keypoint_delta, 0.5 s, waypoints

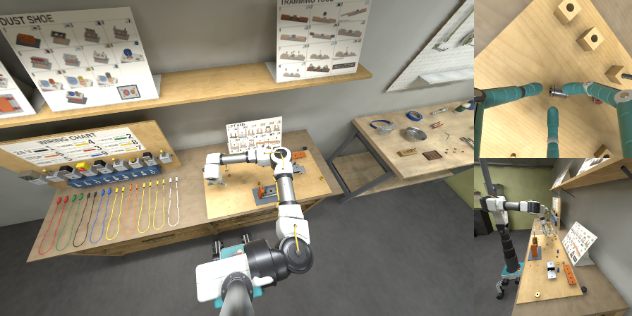R -131 1022 457, 1 97 26, 88 -13 45, 30, tips 0 -22 199, 18 11 199, -19 11 199. Base. Camera 1084, 0 84 54, 100 0 0

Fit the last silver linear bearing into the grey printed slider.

R440530451584457604596434536t500500500i501501500m500500500 B500500500
